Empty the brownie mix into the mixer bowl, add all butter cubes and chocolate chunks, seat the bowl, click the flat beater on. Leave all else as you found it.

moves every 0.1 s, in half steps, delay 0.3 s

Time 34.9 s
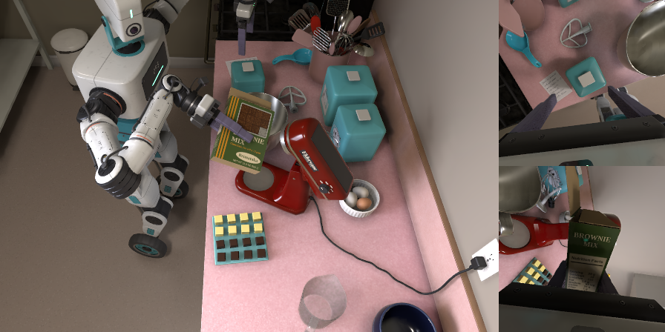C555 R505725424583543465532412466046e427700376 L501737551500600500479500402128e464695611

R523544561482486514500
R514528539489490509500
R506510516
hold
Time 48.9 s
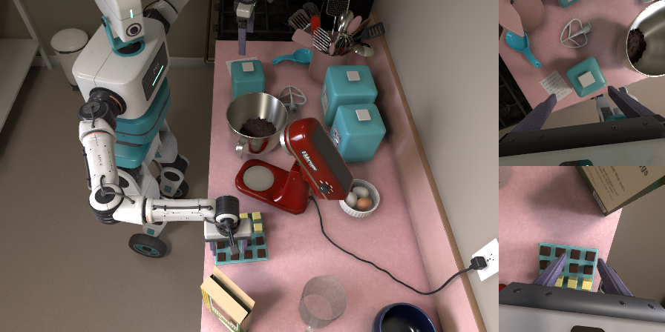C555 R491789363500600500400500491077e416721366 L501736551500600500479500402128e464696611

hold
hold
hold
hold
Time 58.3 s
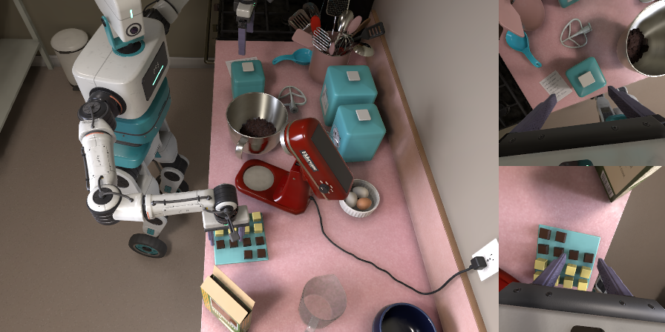C555 R489789373499600500402499483078e414722366 L501736551500600500479500402128e464696611

hold
R500516500501500498500
R499534502
R499542502
R500538500
R500522500
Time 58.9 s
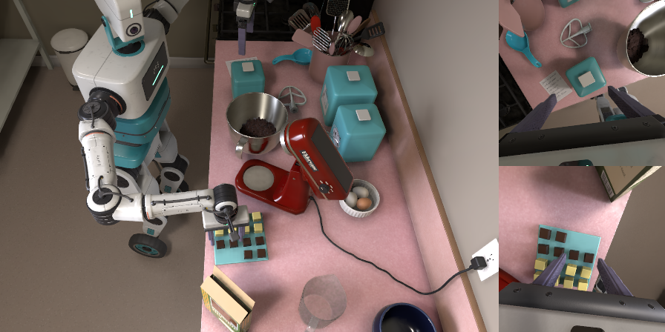C555 R489790373500600500401500483078e414722366 L501736551500600500479500402128e464696611

R500508500
hold
R500500500500500500473
hold
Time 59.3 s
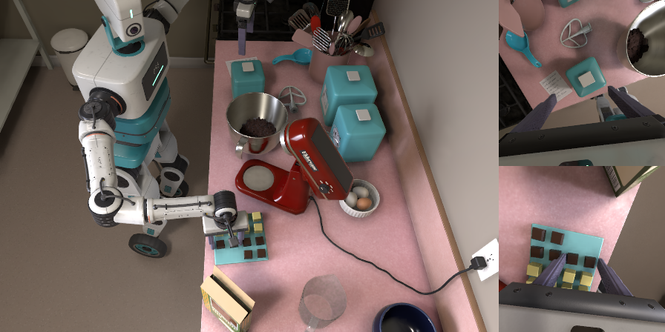C555 R489798373500600500401500483078e414725366 L501736551500600500479500402128e464696611

hold
hold
hold
hold
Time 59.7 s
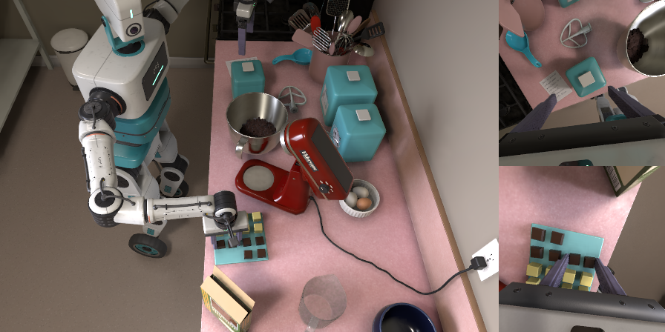C555 R489798373500600500401500483054e414725366 L501736551500600500479500402128e464696611

R500472503
R500444510
R501430533
R501428557e509474504
R504434577500502500500e523470509
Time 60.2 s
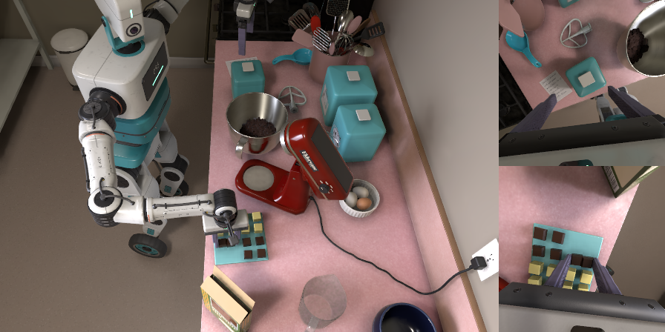C555 R489794373500600500402500483053e414724366 L501736551500600500479500402128e464696611

R507440586
R510446589
R512448590502502501500
R514454594
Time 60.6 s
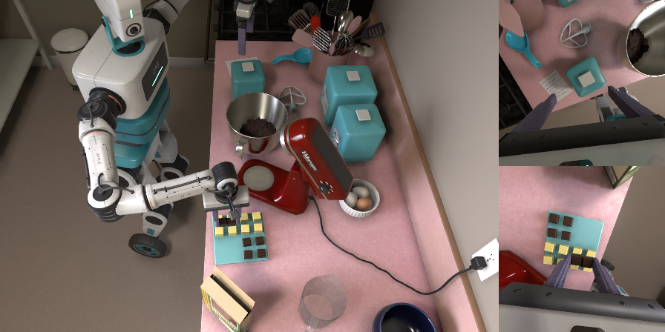C555 R489779386501600500401501484053e416719367 L501737551500600500479500402128e464696611

R516456595500502500500
R516458595e553468536
R516460595
R516464595502502501500
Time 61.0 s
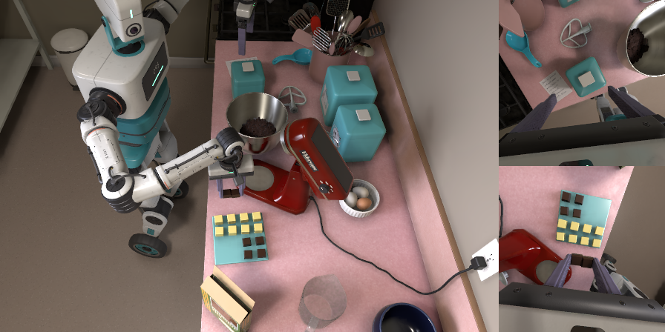C555 R492768406500600500401500485053e425715371 L501736551500600500479500402128e464696611

R516466598
R518470599
R519474600501502498500
R519478600
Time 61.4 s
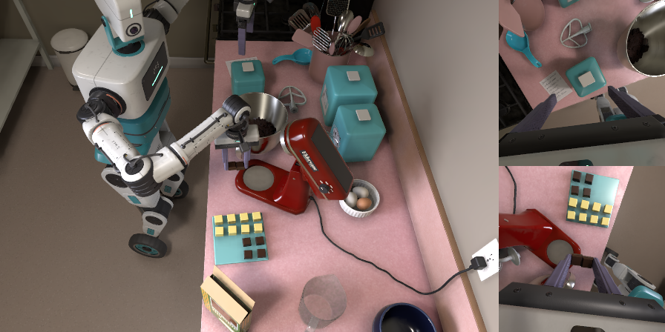C555 R495760427500600500401500486053e437708380 L501736551500600500479500402128e464695611

R518484602e548476571
R518492602500502500500
R519500600
R519516600
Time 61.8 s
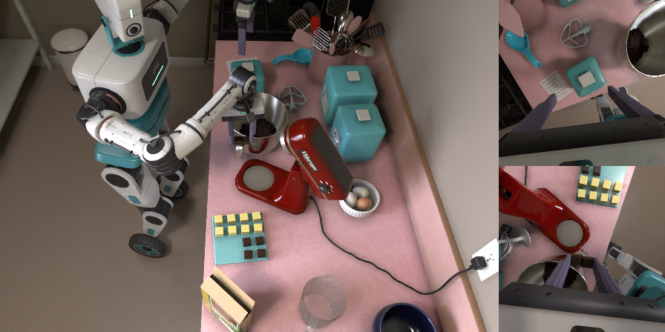C555 R500754449500600500401500487053e449704393 L501736551500600500479500402128e464695611

R517536593501502498500
R514560574
R510582551e520532531
R507596527
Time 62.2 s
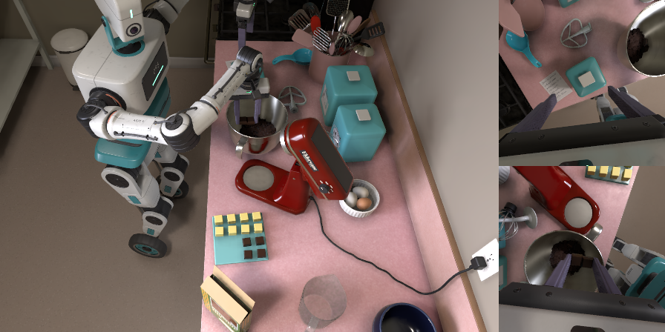C555 R504756471500600499401500488053e459702410 L501736551500600500479500402128e464696611

R503600512
R499588504
R499568502
R500538500
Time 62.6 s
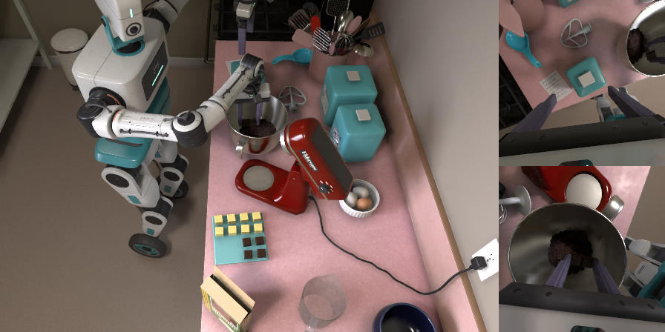C555 R505774481500600499401500489053e464709419 L501736551500600500479500402128e464695611

hold
hold
hold
hold
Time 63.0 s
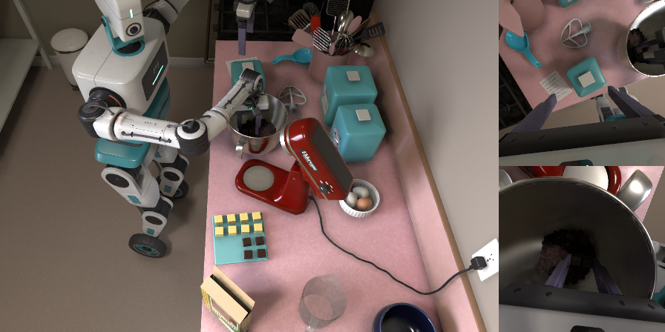C555 R505787481500600500401500489053e465717419 L501736551500600500479500402128e464695611

hold
R500500500500500500509
hold
hold
